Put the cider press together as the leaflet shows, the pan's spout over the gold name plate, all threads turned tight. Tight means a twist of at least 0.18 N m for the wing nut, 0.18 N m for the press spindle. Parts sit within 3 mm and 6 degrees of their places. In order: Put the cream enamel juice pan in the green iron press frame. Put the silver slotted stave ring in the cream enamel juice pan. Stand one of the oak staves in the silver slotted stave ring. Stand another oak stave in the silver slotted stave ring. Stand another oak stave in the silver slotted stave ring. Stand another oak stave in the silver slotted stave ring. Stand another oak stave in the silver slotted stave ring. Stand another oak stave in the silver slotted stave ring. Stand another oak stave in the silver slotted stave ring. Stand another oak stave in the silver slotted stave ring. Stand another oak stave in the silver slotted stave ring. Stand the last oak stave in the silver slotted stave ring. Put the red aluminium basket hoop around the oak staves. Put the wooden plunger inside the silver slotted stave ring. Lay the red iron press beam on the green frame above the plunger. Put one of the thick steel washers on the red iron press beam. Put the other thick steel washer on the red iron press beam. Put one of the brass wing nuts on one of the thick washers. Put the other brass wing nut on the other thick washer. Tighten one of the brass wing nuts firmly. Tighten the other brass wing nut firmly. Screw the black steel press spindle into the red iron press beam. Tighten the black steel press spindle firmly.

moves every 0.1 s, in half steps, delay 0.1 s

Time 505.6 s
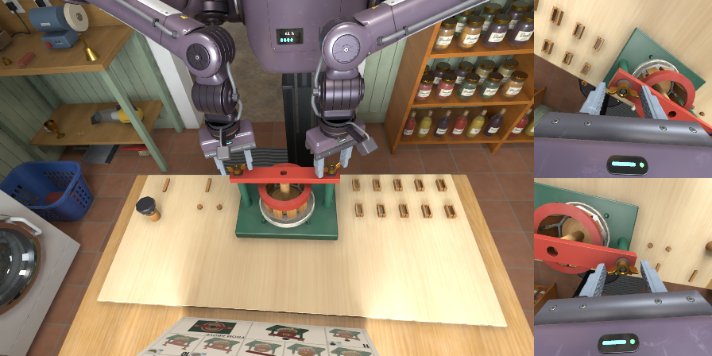C552 R468636360500600500409500459053e412536397 L524636355500600500419500442054e592541369

R500498503500388500500e501500498 L502498504500388500500
R502498501500388500500e495512496 L500498503500388500500e498496499
R502498501500386500500 L502500501500386500500e497498500
R500498503500388500500 L502500501500386500500e500504497
R502498504500388500500e498506496 L500498503500386500500e497498500
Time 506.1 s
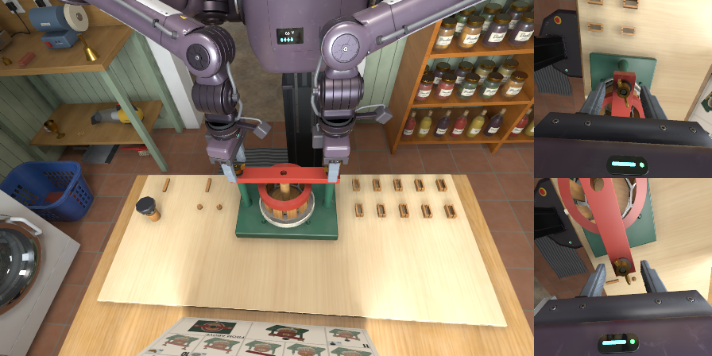C552 R468636360500600500494500400053e412535398 L524636355500600500514500401054e592541369

R502498501500394500460 L500498503500396500460
R502500501500434500460 L500500503500436500460
R502500501500478500460 L502500501500478500460
R500500503500498500460
R500498503500502500466
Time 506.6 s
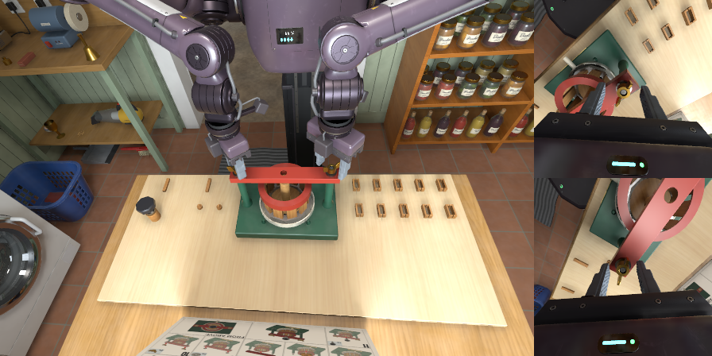C552 R468636360500600500553500415027e412536398 L524636355500600500569500427050e592542369

L500498503500500500460
L500498503500500500471
hold
hold
hold
R503498503500548500500 L500498503499550502500e496486505
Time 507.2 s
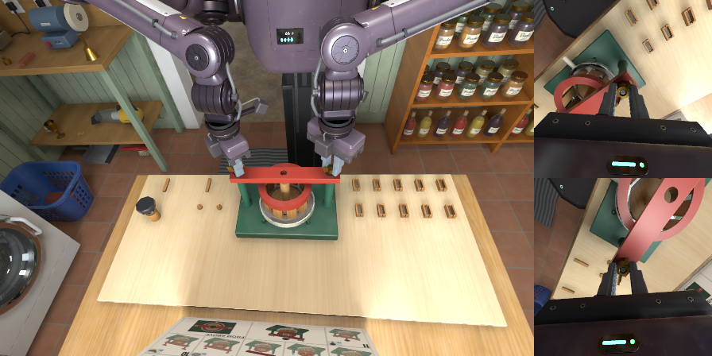C552 R468636360500600500553500415019e411536398 L524636355500600500569500427019e592542369

R503498503500596500500 L500498503499598502500
R503498503500612500500 L500498503500612500500e491478508
R502498501500614500500 L500498503500612500500
R502498501498614499500e495514496 L500498503500612500500e488478508
R502498501498614499500 L500498503500614500500
